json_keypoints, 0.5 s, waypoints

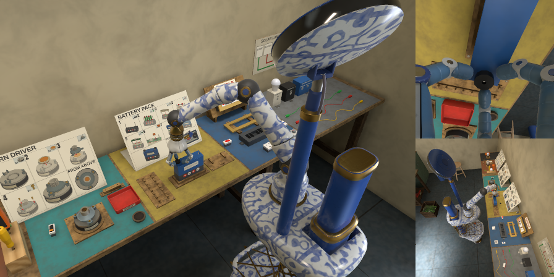R 493 283 121, 1 2 -100, -97 25 -1, 33, tips 0 -25 132, 21 13 132, -21 12 132. Base. Camera -491 800 1138, 64 -45 -62, -57 -82 0
{"arm": {"points": [491.8, 280.8, 240.9, 518.8, 276.5, 121.1, 467.2, 289.6, 120.8], "thumb": [0.0, -24.9, 132.4], "index": [21.2, 12.6, 132.2], "middle": [-21.3, 12.2, 132.3]}, "base": [0.0, 0.0, 0.000]}

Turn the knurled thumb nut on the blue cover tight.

{"arm": {"points": [492.1, 281.0, 241.2, 518.4, 291.1, 121.5, 467.4, 275.0, 120.9], "thumb": [0.0, -25.0, 132.9], "index": [21.3, 12.2, 131.5], "middle": [-21.0, 12.7, 132.0]}, "base": [-0.1, 0.1, 0.000]}
